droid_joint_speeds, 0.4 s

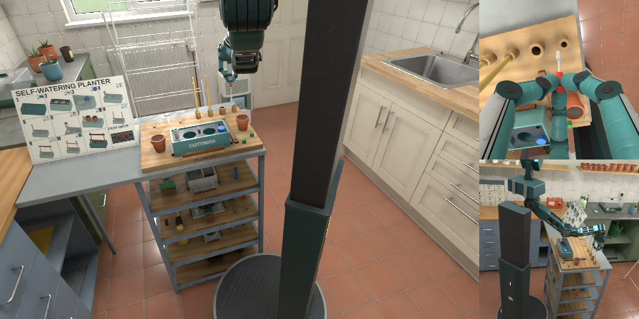R joints 64 48 61 35 -88 123, 389 -484 196, 1 -1 -100, -100 1 -1, 4, tips 0 -9 152, 10 6 152, -10 6 153. Torso joints 842. Base. Camera -188 588 661, 36 -71 -61, -90 -43 -4

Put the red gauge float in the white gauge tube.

[-0.38, -0.61, 1.46, -0.10, -0.51, 0.77, 1.00, 0.000, 0.000, 0.000, 0.000, 0.000, 0.000, 0.000, 0.000, 0.000, 0.000, 0.000, 0.000, 0.000]
